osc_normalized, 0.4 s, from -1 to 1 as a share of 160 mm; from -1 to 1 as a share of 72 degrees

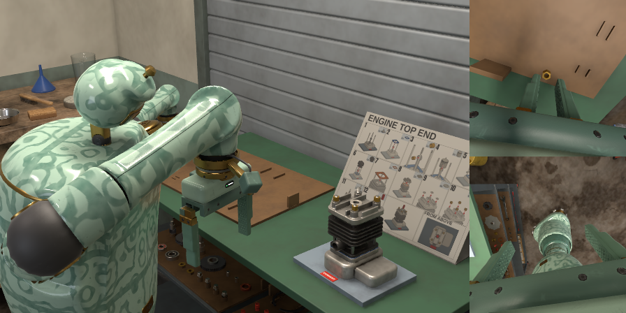R 399 -231 346, 0 0 -100, -44 -90 0, 110. L -76 788 46, 1 1 -100, -45 -89 -1, 24. Base. Camera 647 -1035 833, -24 89 -38, 97 25 -3

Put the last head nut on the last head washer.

[0.000, 0.000, 0.000, 0.000, 0.000, 0.000, -1.00, 0.016, 0.010, -0.046, -0.001, 0.000, 0.117, 0.56, 0.000, 0.000, 0.000]
